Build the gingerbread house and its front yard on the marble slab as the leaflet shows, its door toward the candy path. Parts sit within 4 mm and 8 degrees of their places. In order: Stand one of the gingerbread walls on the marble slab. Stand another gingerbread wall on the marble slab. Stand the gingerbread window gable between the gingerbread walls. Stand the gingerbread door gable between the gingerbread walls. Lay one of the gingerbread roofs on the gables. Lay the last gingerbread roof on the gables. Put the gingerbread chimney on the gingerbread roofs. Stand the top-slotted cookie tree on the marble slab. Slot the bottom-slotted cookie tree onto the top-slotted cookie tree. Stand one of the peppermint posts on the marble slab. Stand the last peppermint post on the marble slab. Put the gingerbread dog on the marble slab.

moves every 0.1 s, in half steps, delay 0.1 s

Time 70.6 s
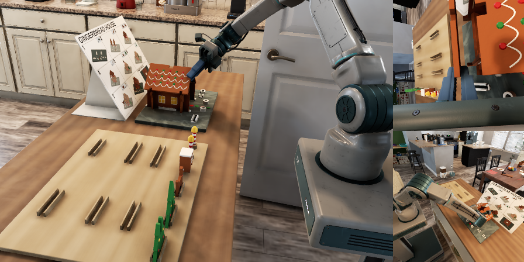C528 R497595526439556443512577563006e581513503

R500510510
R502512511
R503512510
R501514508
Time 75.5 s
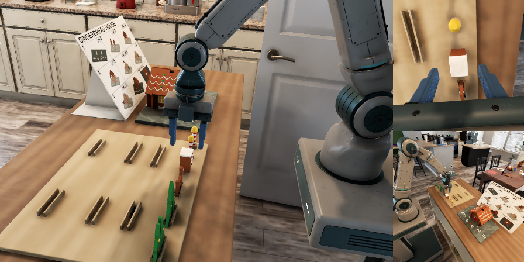C528 R498608434501600500598500482059e562488433

hold
R500500500
R500512500
R500532500
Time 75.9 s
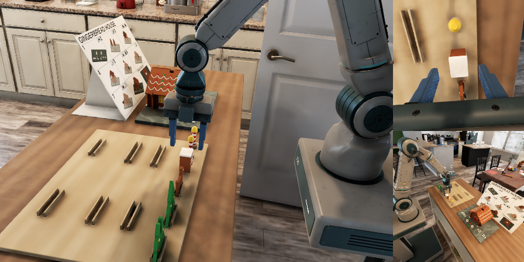C528 R498608434500600500598500483059e561488433

R500546500500500500486
R500548500
R502536501
R502518501
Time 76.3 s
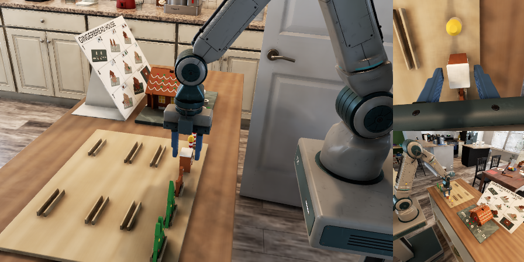C528 R498616434500600500598500483045e556490433

hold
hold
R500500500500500500460
R500500500500500500460
R500500500500500500460
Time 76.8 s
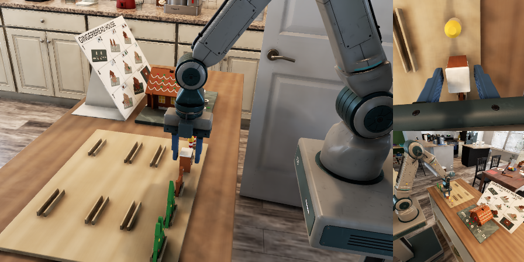C528 R498618435500600500598500483032e555491433

R500500500500500500490
R500500500500500500490
R500500500500500500490
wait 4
R500482500
R500462500
R500436507
